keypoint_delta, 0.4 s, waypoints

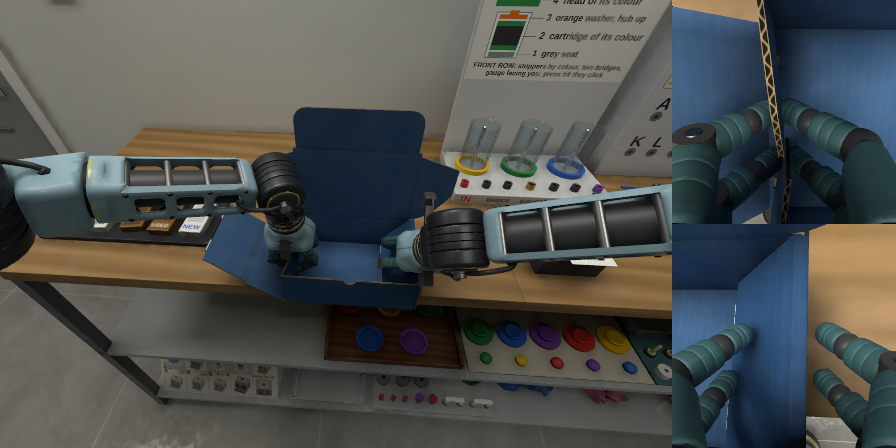R 134 457 381, -4 82 57, 100 8 -4, 40, tips 18 -28 131, 19 29 132, -19 29 132, -19 -41 131. L -76 480 398, 2 98 22, 100 0 -8, 0, tips 20 3 130, 19 -9 130, -19 -6 129, -19 7 130. Base. Camera 1350, 0 70 72, 100 0 0

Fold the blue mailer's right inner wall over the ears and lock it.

R499503503523506497497500496t500502500i500491500m500491500r500500500 L499501502505502496496502497t499478486i500535476m500528481r500468477 B500500500
